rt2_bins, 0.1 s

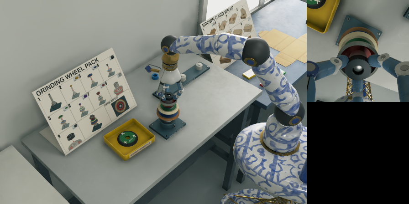R 536 23 1038, 0 0 -100, -48 -88 0, 35, tips 0 -25 146, 22 13 147, -22 13 147. Base. Camera 155 1184 2140, 26 -68 -68, -93 -36 0

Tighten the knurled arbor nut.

0 128 128 128 127 128 83 219 128 128 128 128 128 128 128 128 128 128 128 128
